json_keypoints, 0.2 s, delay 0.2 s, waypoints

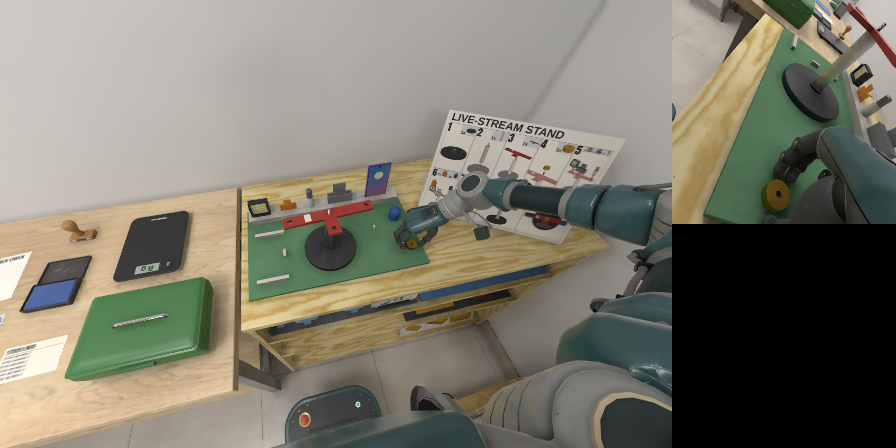R 453 -321 27, 1 3 -100, 18 98 3, 40, tips 15 19 124, 24 74 126, 6 74 126, -10 40 66, -21 39 60. Base. Head -13 53. Camera 126 -23 634, 58 -13 -80, -22 -97 0
{"arm": {"points": [451.9, -324.4, 146.8, 447.3, -350.1, 26.0, 458.1, -291.4, 27.8], "thumb": [14.6, 19.2, 124.4], "index": [24.1, 73.8, 125.7], "middle": [6.2, 74.1, 125.5], "ring": [-9.8, 40.4, 65.9], "little": [-21.4, 39.1, 59.6]}, "base": [0.0, 0.0, 0.000], "head": [-0.226, 0.926]}

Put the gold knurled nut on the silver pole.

{"arm": {"points": [450.9, -323.7, 147.0, 448.6, -338.8, 26.6, 455.4, -302.1, 27.6], "thumb": [14.7, 32.7, 124.4], "index": [24.1, 61.3, 125.8], "middle": [6.2, 61.8, 125.5], "ring": [-9.6, 40.0, 66.2], "little": [-20.9, 38.6, 58.9]}, "base": [-0.1, -0.3, 0.000], "head": [-0.212, 0.927]}
